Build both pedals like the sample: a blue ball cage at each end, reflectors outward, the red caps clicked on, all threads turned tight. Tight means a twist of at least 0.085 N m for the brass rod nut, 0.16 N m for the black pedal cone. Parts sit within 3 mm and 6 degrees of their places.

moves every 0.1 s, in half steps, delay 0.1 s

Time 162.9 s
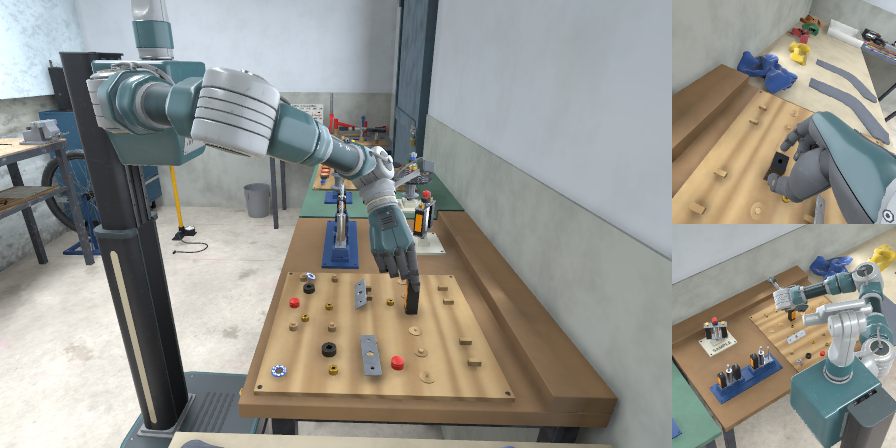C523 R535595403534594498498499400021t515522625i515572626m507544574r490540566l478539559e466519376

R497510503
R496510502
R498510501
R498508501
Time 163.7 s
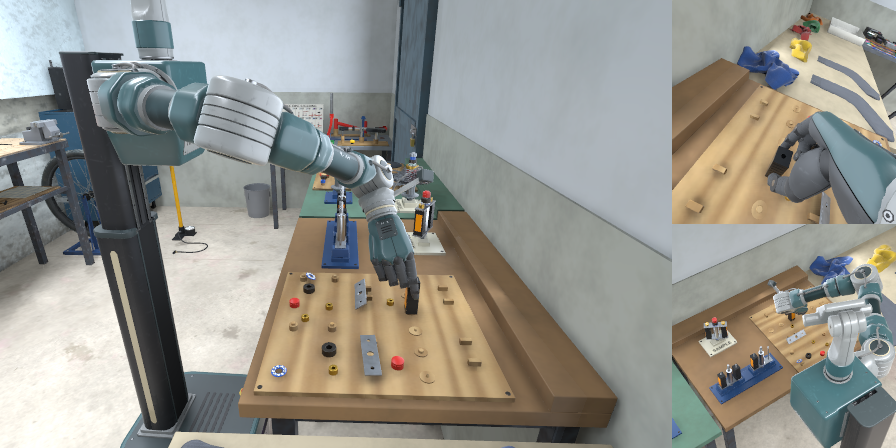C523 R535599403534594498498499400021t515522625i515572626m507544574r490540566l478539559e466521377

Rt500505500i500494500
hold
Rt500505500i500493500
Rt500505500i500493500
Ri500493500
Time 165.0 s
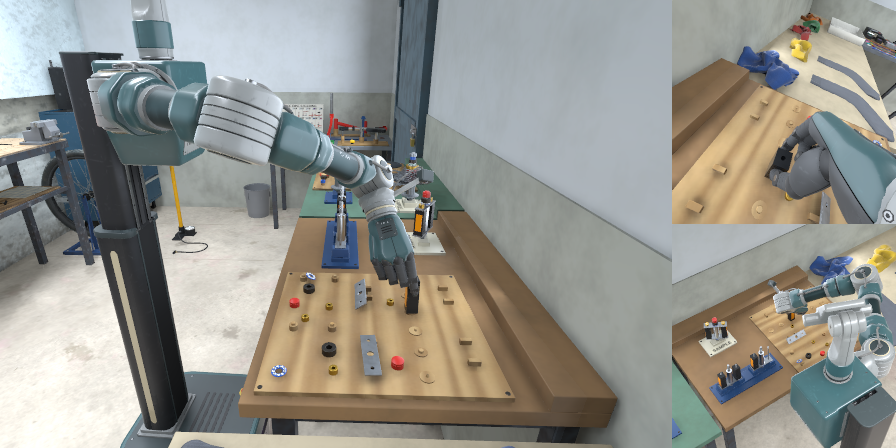C523 R535599403534594498498499400009t515529624i516562625m507544569r490540561l479540555e466521377

R498490501
R498474501m500500497r500501498l500501498
R495452504
R492430512500494500500m500500497r500501498l500501498e492458493
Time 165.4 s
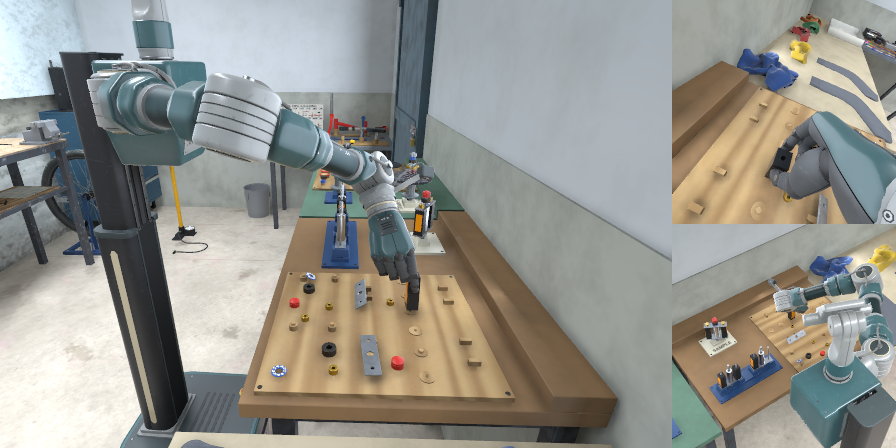C523 R535596403534594498498499400009t515529624i516562625m507544566r490541558l479541553e466520376

R484418523500484500500
R476416538500468500500
R464426556500454500500m500501499r499502499
R457436568500444500500
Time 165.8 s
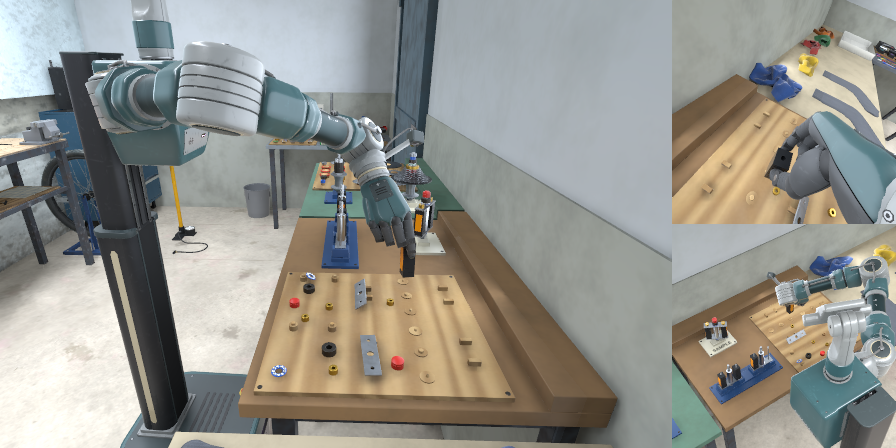C523 R531580409534594504514499401009t515529624i516562625m507544563r490541556l478542551e462512373

R454448576500438500500e469470477
R451456580500434500500e471476480
R450464583500434500500e471478480
R450470583500434500500
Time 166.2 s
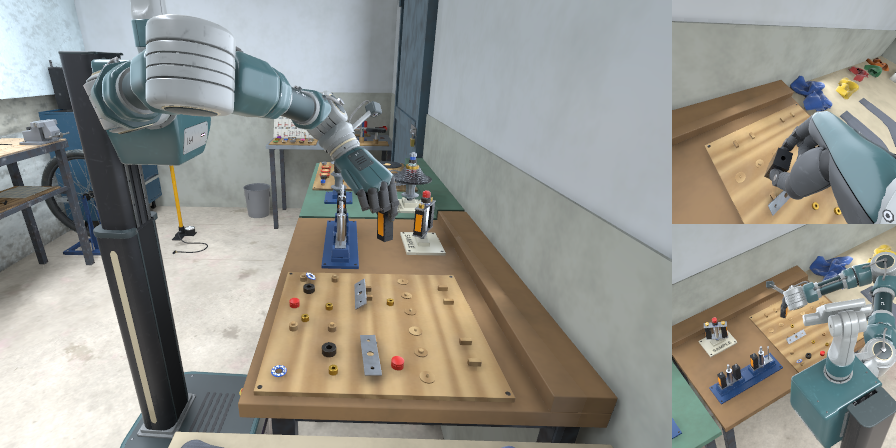C523 R522570425529594518555499417010t515529624i516562625m507545563r490543556l478542551e456505368

R452474582500432500500
R452478582500432500500
R454484581500434500500e487492491
R455488580500436500500e493494494
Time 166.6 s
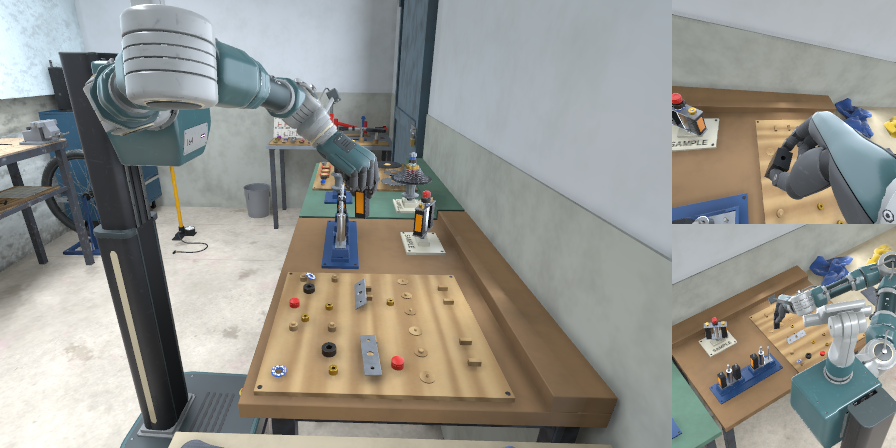C523 R511565442517594528588499452010t515529624i516562625m507545563r490543556l478542551e452503365

R457494575501440502500e497498499
R463502563501450502500e500502500
R473510548502462499500e503506503
R483518530502478499500t503520494e504512500
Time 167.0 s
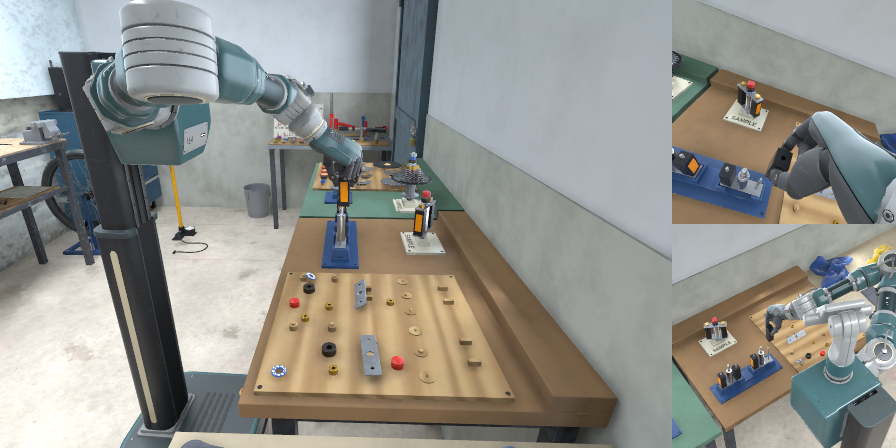C523 R503565456504595532599499490010t515529624i516562625m507545563r490543556l478542551e452502365

R491518515500490500500e504512498
Re501508497
hold
hold
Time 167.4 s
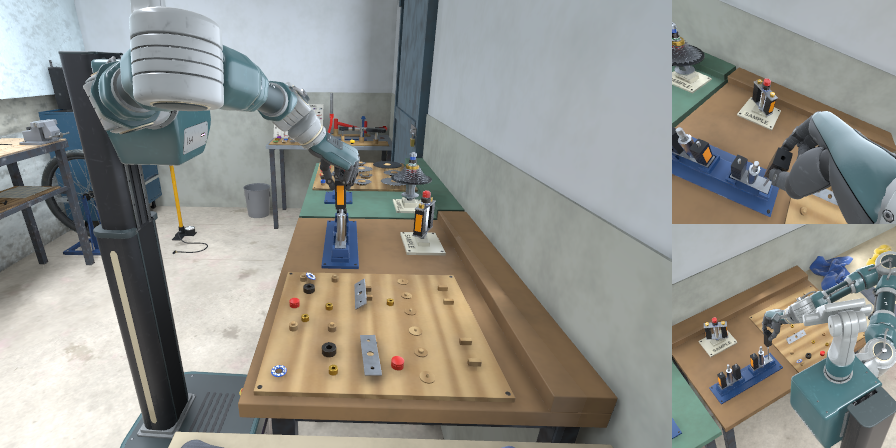C523 R502567459502594533600499497010t516529624i516562625m507545563r490543556l478542551e453504366

hold
hold
hold
R499500503
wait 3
R498500501501500502500
R498502501499500503500
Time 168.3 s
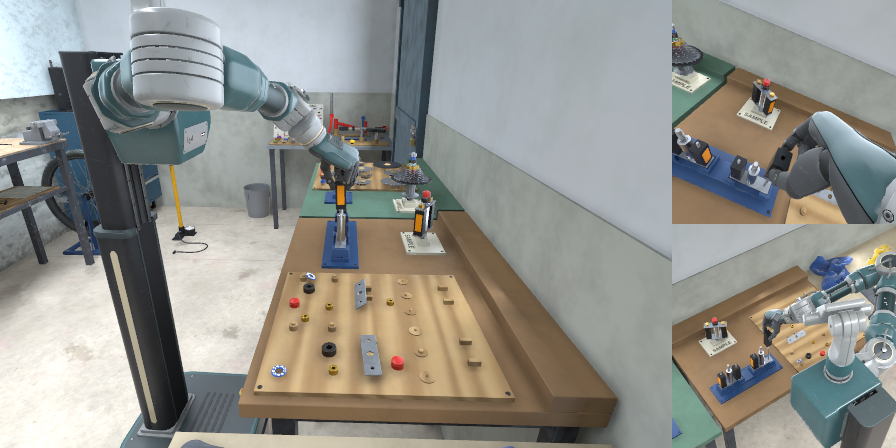C523 R502567459502594533600499497010t516529624i516562625m507545563r490543556l478542551e453504366

R501506502497500503500
R499510503
R499512503
R496510502
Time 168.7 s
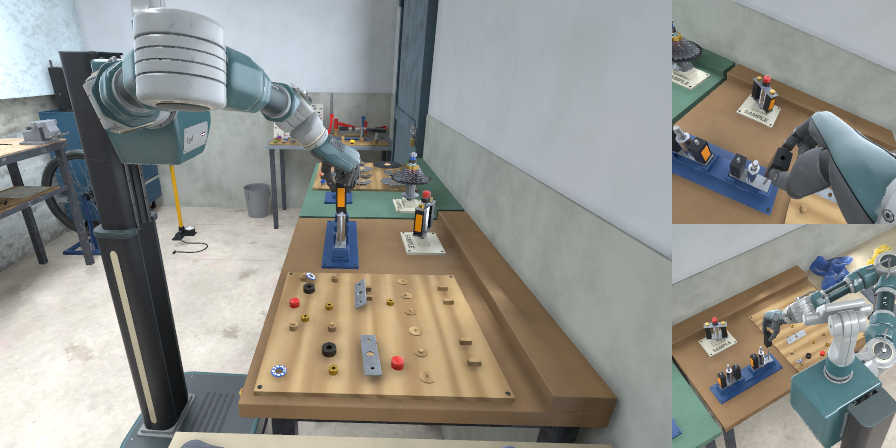C523 R502569458500595532600501497010t516529624i516562625m507545563r490543556l478542551e454504366

R496510502
R497508503t503521493i502482494
R499508503
R499508503
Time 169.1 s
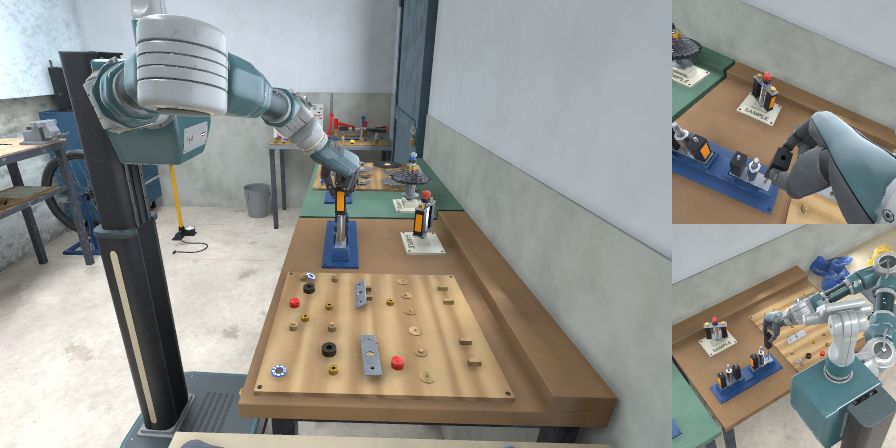C523 R502571458500595532600501497010t516529624i515563625m507545563r490543556l478542551e455505366

R498508501
hold
hold
Rt501519494i503480493
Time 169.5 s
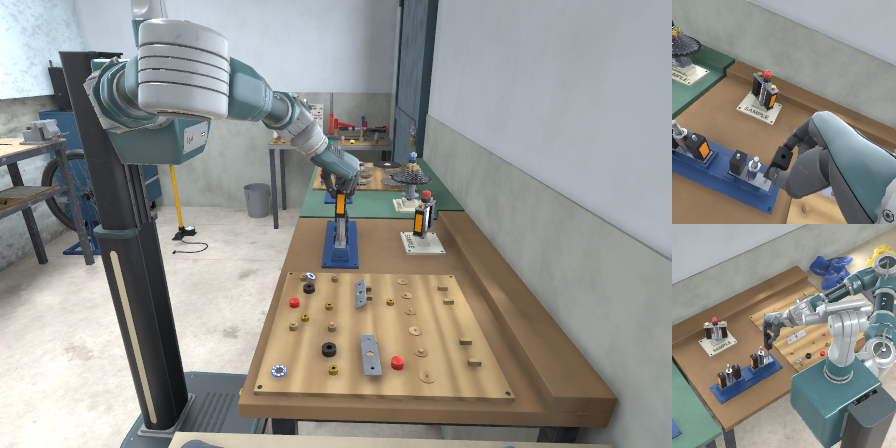C523 R502573458500595532600501497009t517530624i515563626m507545563r490543556l478542551e455506366

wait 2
R497516503e502504499
R499534503e505514502
R499550503500498500500e507528501
R499556503e507536501
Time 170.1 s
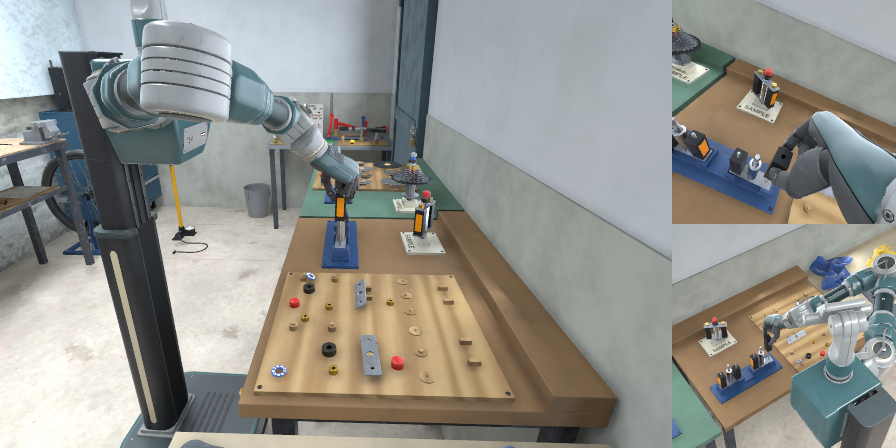C523 R502576458500595532600501497009t517530624i515563626m507545563r490543556l478542551e456507367

R496558502e506534499
R496556502
R498542501500498500500
R499530503
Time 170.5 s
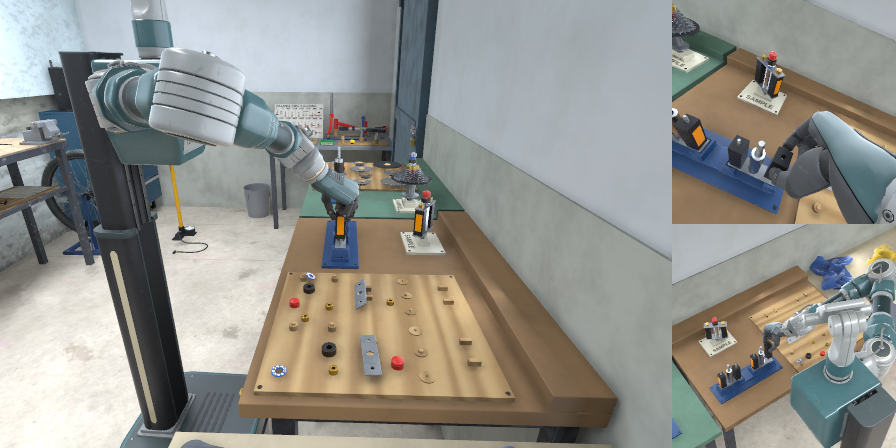C523 R502588458500595532600501498009t517530624i515563626m507545563r490543556l478542551e457515368

R499514503t500519494
hold
hold
R496500502
